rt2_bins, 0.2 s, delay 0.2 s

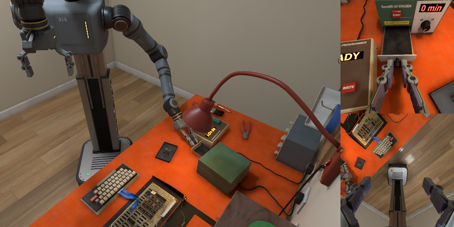R 607 22 1327, 0 0 -100, 0 -100 0, 106. L 421 563 797, 62 48 -62, 61 -80 0, 16. Camera 1295 289 1704, -77 12 -62, 13 99 4

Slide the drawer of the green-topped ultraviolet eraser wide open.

0 128 128 128 128 128 128 0 128 128 128 128 128 128 158
